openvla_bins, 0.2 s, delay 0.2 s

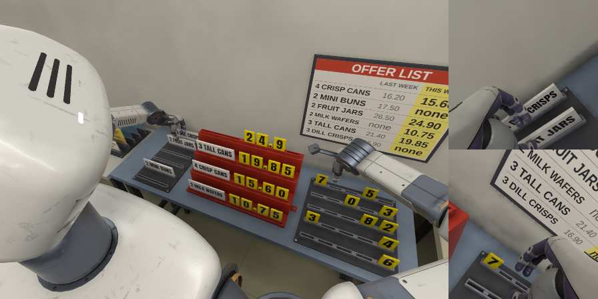R 376 82 781, 9 71 70, 43 -66 61, 27, tips 15 26 125, 24 67 126, 7 68 125, -10 40 66, -22 39 59. L -213 -70 1116, 9 71 70, -44 66 -61, 26, tips 15 -26 124, 23 -67 126, 7 -67 125, -10 -40 66, -21 -39 59. Base. Camera 1571, -8 -73 -67

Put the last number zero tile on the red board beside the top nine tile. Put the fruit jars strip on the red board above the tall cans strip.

148 146 134 127 128 128 72 128 128 128 128 128 128 128 128 128 128 128 128 128 128 128 128 128 128 128 128 128 70 128 128 128 128 128 128 128 128 128 128 128 128 128 128 128 128 128 128
